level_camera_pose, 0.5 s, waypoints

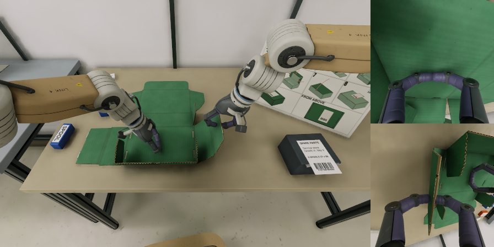R 97 438 365, -31 94 16, -95 -30 -6, 0, tips 0 -10 129, 0 5 129. L -94 536 365, 34 93 11, -25 -2 97, 0, tips 0 7 124, 0 -5 124. Base. Head -10 49. Camera 1333, 0 76 65, 100 0 0
R524609341469594516405470494000t500500500i500500500 L476634341534593511475498597000t500500500i500500500 B500500500 E500500

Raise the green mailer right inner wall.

R513605341497598517400497498000t500505498i500494497 L476638340534594510475499597000t500499504i500502503
